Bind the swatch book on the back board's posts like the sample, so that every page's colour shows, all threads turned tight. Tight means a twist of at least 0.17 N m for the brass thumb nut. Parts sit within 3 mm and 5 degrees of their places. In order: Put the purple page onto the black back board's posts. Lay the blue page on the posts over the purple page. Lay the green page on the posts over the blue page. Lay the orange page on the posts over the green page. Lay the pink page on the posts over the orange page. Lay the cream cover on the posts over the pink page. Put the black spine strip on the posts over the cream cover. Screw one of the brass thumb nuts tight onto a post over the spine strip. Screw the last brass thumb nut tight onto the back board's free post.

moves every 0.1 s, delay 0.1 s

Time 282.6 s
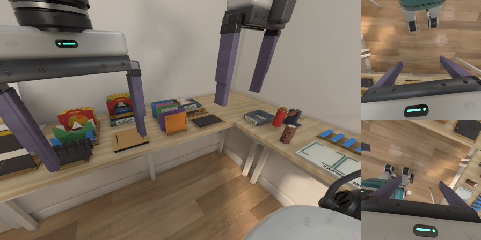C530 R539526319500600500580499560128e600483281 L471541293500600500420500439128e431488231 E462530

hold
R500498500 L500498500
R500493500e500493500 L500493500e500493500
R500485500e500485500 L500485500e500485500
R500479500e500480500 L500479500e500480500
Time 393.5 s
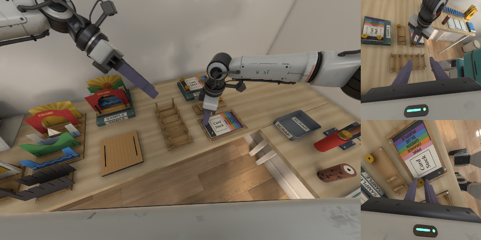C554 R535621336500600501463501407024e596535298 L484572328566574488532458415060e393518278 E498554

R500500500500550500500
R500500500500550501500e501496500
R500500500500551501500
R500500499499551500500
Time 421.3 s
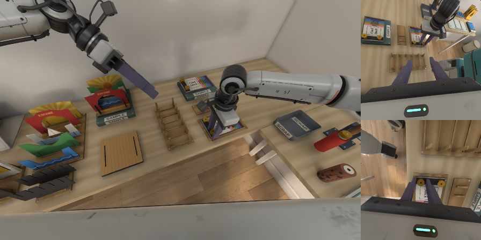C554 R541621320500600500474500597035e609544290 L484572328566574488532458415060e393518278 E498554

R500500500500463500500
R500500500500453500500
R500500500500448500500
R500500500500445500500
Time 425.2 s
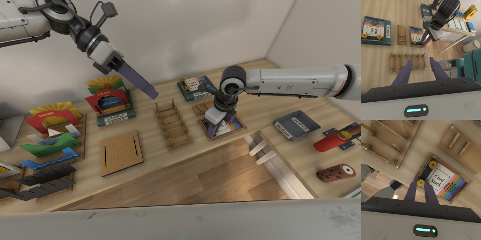C554 R540622320500600500577500563024e608537292 L484573328566574488532458415060e393518278 E498554

R500500500500552500500
R500500500500554500500
R500500500500555500500
R500500500500555500500e501499500
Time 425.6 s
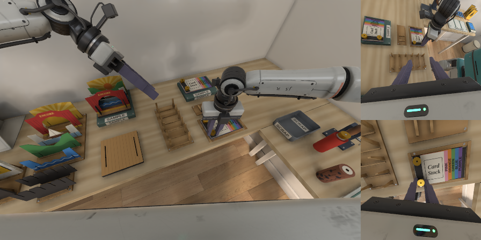C554 R540622320500600500600500493024e608538292 L484573328566574488532458415060e393518278 E498554

R500500500500555500500
R500500500500555500500
R500500500500555500500
R500500500500555500500
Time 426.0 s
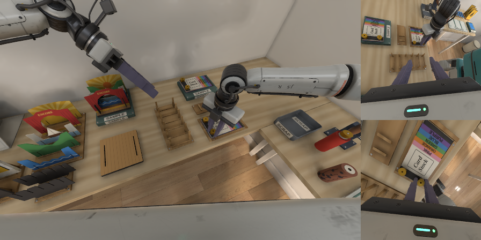C554 R541620320500600500561500421024e608537292 L484571328566574488532458415060e393518278 E498554

R500500500500555500500
R500500500500555500500
R500500500500555501500e501500499
R500500500500555501500
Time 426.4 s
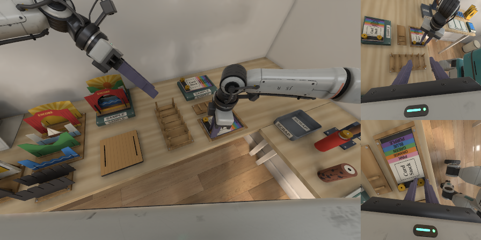C554 R541621320501600500482500402024e608539291 L484571328566574488532458415060e393518278 E498554

R500500500500555500500
R500500500500555500500
R500500500500555500500
R500500500500555500500
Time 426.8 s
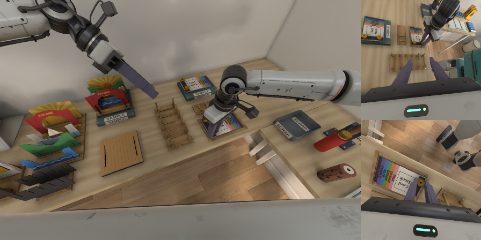C554 R541621320500600500415500447024e609541291 L484572328566574488532458415060e393518278 E498554

R500500500500555500500
R500500500500555500500e500501500
R500500500500555500500
R500500500500555500500
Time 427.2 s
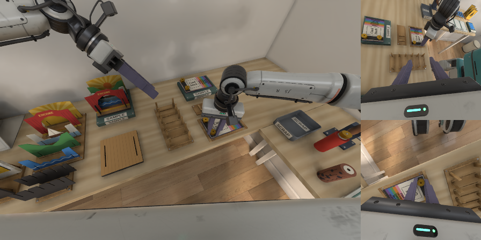C554 R541621320500600501404500528024e609543291 L484572328566574488532458415060e393518278 E498554

R500500500500554500500
R500500500500549500500
R500500500500541501511e501501499
R500500500500525501500
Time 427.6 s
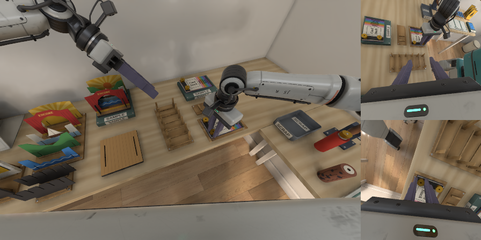C554 R541621320501600500453500588024e609545290 L484572328566574488532458415060e393518278 E498554

hold
hold
hold
hold
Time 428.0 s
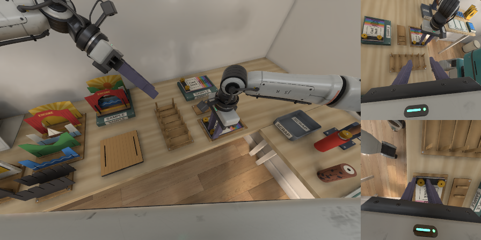C554 R541621320500600500473500596035e609544290 L484572328566574488532458415060e393518278 E498554

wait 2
R500500500500482500500
R500500500500464500500
R500500500500453500500
R500500500500448500500
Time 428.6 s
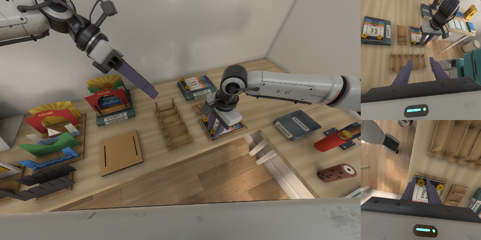C554 R541621320500600500449500586035e609544290 L484572328566574488532458415060e393518278 E498554

R500500500500446500500e498494502
R500500500500445500500
R500500500501445500500
R500500500501445500500
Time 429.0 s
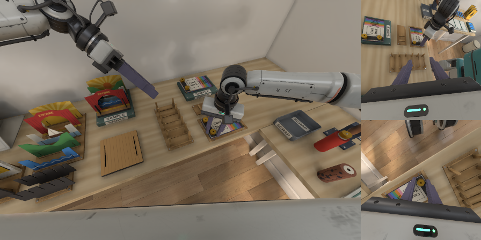C554 R541621320500600500402500522035e609542291 L484572328566574488532458415060e393518278 E498554

R500500500500445500500
R499500499500445500500e500493501
R500500500500445500500
R500499500500445500500
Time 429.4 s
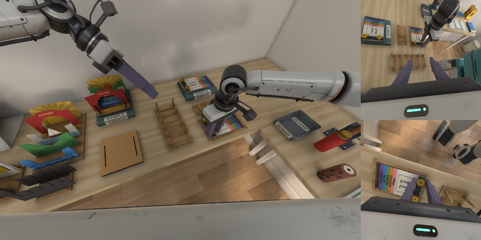C554 R540621320500600500419500442035e608541291 L484572328566574488532458415060e393518278 E498554

R500500500500446500500
R500500500500446500500
R500500500500445500500
R500500500500445500500
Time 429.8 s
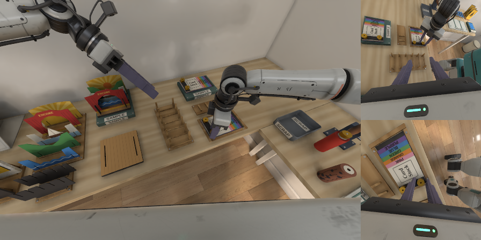C554 R540621320500600500488500401035e608539291 L484572328566574488532458415060e393518278 E498554

R500500500500445500500e499495501
R500500500500445500500
R500500500500445500500
R500500500500445500500
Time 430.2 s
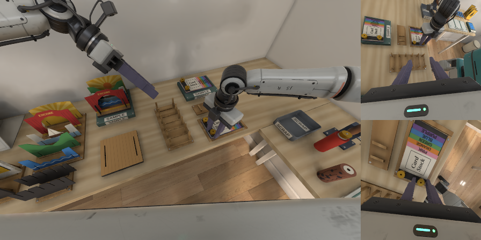C554 R540621320500600500566500425035e608538292 L484572328566574488532458415060e393518278 E498554

R500500500500445500500
R500500500500445500500e499495501
R500500500500445500500
R500500500500446500500
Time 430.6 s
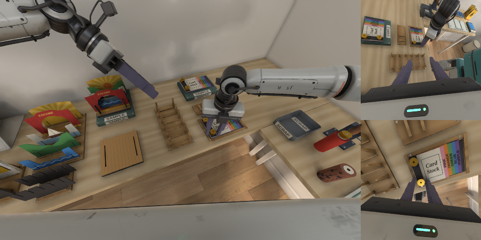C554 R540621320500600500600500499035e608537292 L484572328566574488532458415060e393518278 E498554

R501501500500451500500
R500500500500459500500
R500500500500476500500
R500500500500492500500
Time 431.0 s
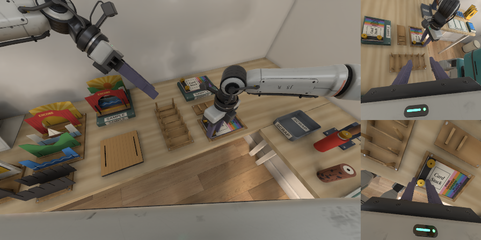C554 R540621320500600500575500566035e608537292 L484572328566574488532458415060e393518278 E498554

hold
R500500500500500500479
hold
hold
hold
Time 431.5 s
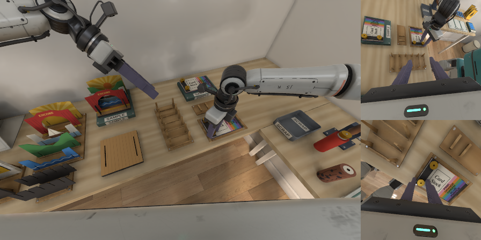C554 R540621320500600500570500572035e608537292 L484572328566574488532458415060e393518278 E498554

hold
hold
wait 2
R500500500500521500500
R500500500500543500500e500500500
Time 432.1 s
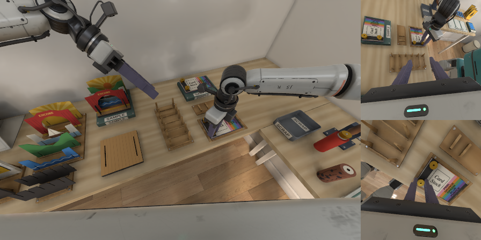C554 R540621320500600500573500569024e608537292 L484572328566574488532458415060e393518278 E498554

R500500500500550500500
R500500500500550500500
R500500500500551500500
R500500500500551500500
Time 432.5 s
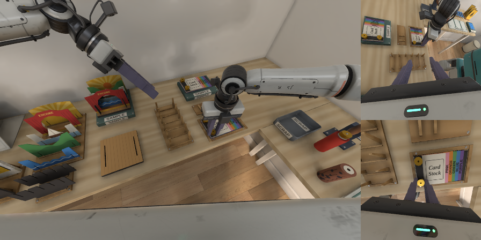C554 R540621320500600500600500500024e608537292 L484572328566574488532458415060e393518278 E498554

R500500500500550500500e498499501
R500500500500550500500
R500500500500551500500
R500500500499551500500
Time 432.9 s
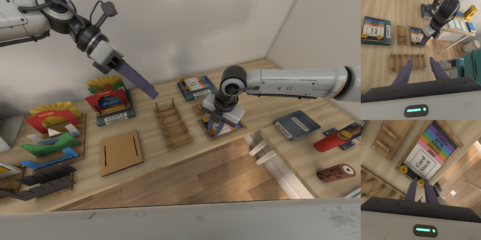C554 R541622320500600501572500430024e608538292 L484572328566574488532458415060e393518278 E498554

R500500500499551500500
R500500500500551500500
R500500500500550500500
R500500500500550500500e500501500
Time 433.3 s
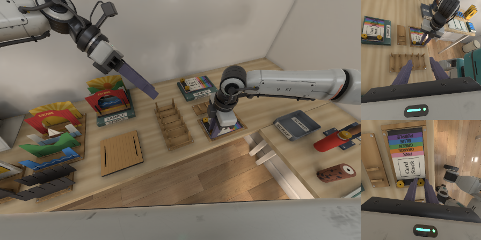C554 R540622320500600500503500400024e608540291 L484572328566574488532458415060e393518278 E498554

R500500500500551500500
R500500500500551500500
R500500500500551500500
R500500500500550500500e500501500
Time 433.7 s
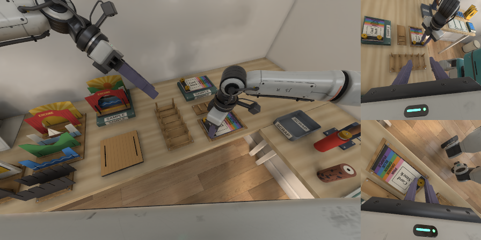C554 R540621320500600501432501427024e608541291 L484572328566574488532458415060e393518278 E498554

R500500500500550500500
R500500500500551500500
R500500500500551501500
R500500500500551501500
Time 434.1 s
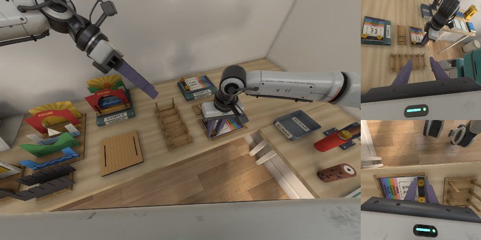C554 R540621320500600501400501494024e608542291 L484572328566574488532458415060e393518278 E498554

R500500500500551500500e500501500
R500500500499551500500
R500500500499551500500
R500500500500548500500
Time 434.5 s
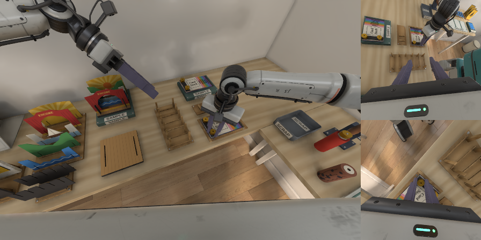C554 R540621320500600500424500565025e609543291 L484572328566574488532458415060e393518278 E498554

R501500499500530500500
R500500499500510500500
hold
R500500500
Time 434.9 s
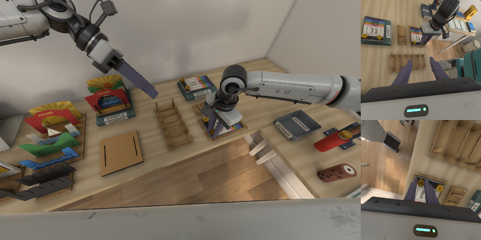C554 R540621320500600500452500588024e609544290 L484572328566574488532458415060e393518278 E498554

R500500500500503500500
R500500500500514500500
R501500500500524500500
R501500500500518500500
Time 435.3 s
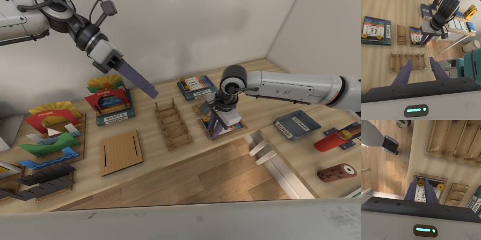C554 R540621320500600500464500593024e609545290 L484572328566574488532458415060e393518278 E498554

hold
hold
R500500499500512500500
R500500499500522500500e498499501
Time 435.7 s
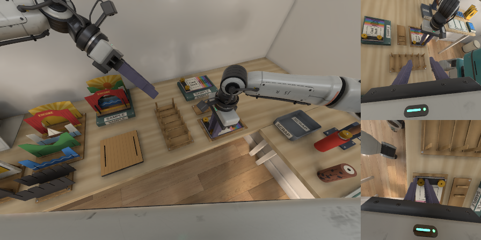C554 R541621320500600501477499597024e609545290 L484572328566574488532458415060e393518278 E498554

R500500500499516500500
hold
R500500500500501500500
hold
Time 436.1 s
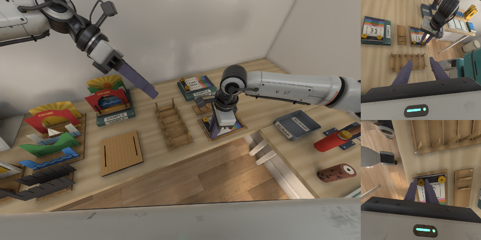C554 R540621320500600500495500600024e609545290 L484572328566574488532458415060e393518278 E498554

hold
R500500500500505500500
R500500500500509500500
R500500500500507500500
hold
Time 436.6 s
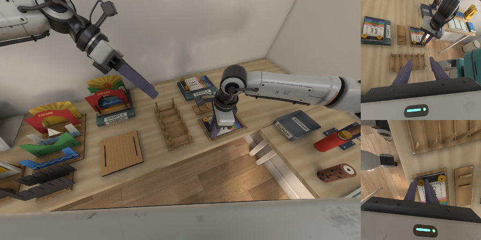C554 R540621320500600500503500600024e609545290 L484572328566574488532458415060e393518278 E498554

hold
R500500499500501500526
hold
hold
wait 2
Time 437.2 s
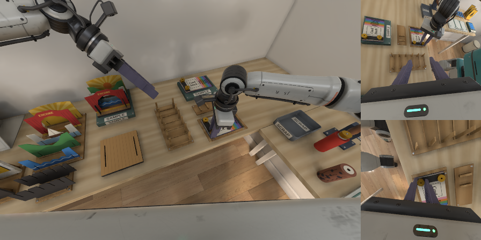C554 R540621320500600500504500600033e609545290 L484572328566574488532458415060e393518278 E498554

hold
R500499501
R500492501
R501482501500500500540
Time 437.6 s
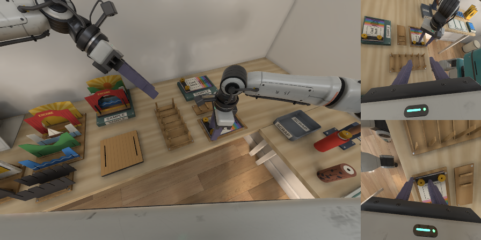C554 R540621320500600500504500600050e609545290 L484572328566574488532458415060e393518278 E498554

R507468502
R513458505
R520455508
R524459509
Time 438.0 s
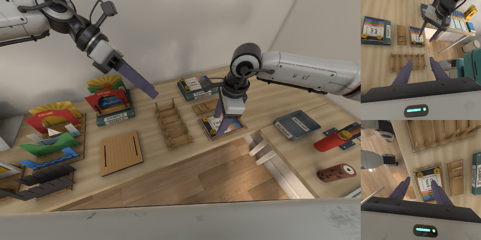C554 R544606321500600500504500600083e612540289 L484572328566574488532458415060e393518278 E498554

R520470507
R513481505
R506491503
hold
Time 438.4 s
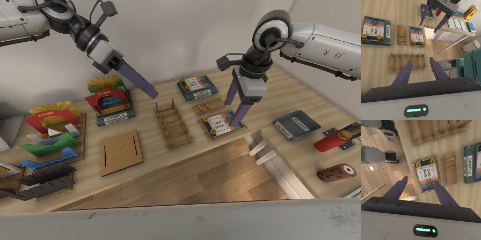C554 R552594324499600500504500600090e616534286 L484572328566574488532458415060e393518278 E498554

hold
hold
hold
hold
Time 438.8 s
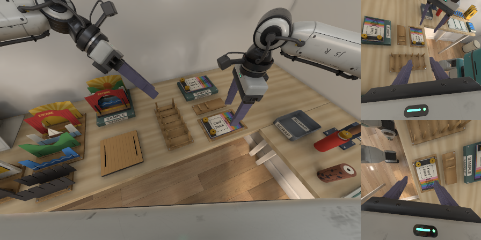C554 R552594324500600500504500600090e616534286 L484572328566574488532458415060e393518278 E498554

hold
hold
hold
hold
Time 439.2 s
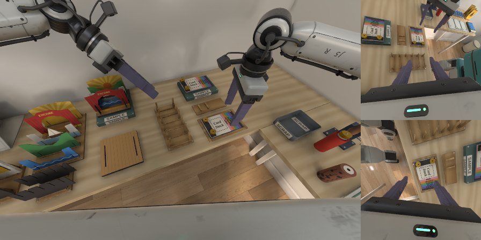C554 R552594324500600500504500600090e616534286 L484572328566574488532458415060e393518278 E498554

done
